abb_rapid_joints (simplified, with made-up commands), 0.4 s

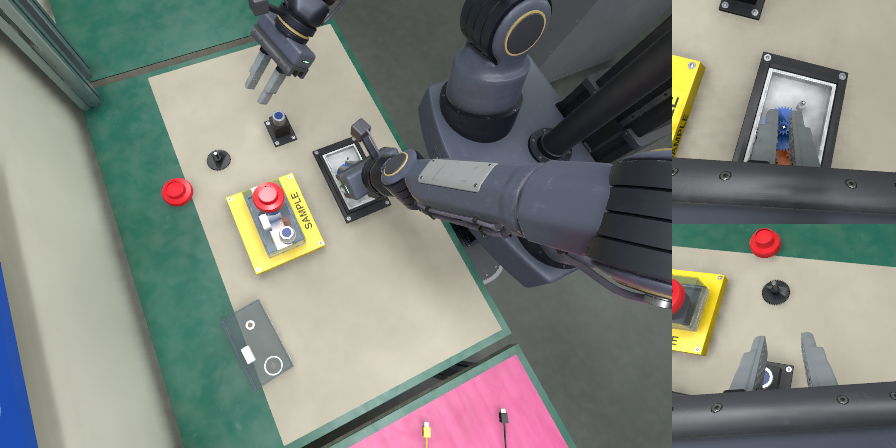R joints 6 17 -23 123 92 18 48, 473 -320 119, 65 16 -74, 23 -97 -1, 32. L joints -24 52 12 115 62 1 67, 361 -135 44, 10 -57 -82, -99 -17 0, 10. Torso joints 499. Camera 562 127 687, -19 -24 -95, -91 42 7
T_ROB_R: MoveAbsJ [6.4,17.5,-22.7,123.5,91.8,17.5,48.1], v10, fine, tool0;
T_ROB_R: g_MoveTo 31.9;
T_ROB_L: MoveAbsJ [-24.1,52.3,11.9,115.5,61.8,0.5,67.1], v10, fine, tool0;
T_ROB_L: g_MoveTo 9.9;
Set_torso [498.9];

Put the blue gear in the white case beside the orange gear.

T_ROB_L: MoveAbsJ [-24.0,52.2,12.0,115.6,61.8,0.5,67.1], v10, fine, tool0;
T_ROB_L: g_MoveTo 24.9;
